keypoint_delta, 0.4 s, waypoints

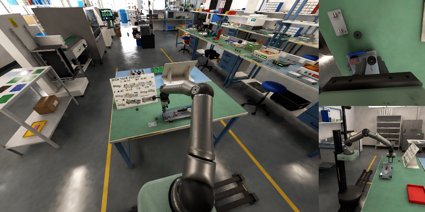R 40 695 672, 0 100 1, -14 0 99, 32. Base. Camera 1567, 0 70 72, 100 0 0

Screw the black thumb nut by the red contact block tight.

R501500500537499523463499477 B500500500
